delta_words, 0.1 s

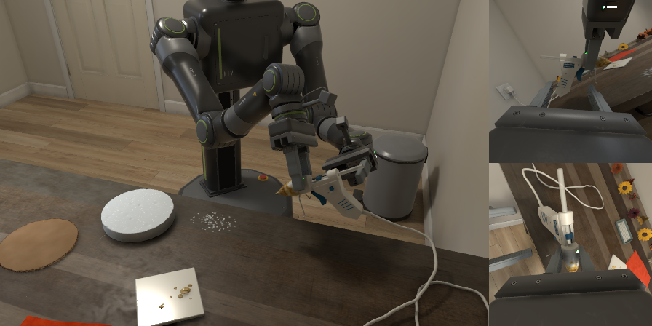R 106 445 631, 16 74 -65, -56 -47 -68, 30. L 192 472 674, -40 -13 -91, -80 53 28, 68. Camera 566, -1 53 85, 100 1 0

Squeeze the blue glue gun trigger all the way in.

R right 2 up 1 away 1 tipaway 0 close 30 L right 0
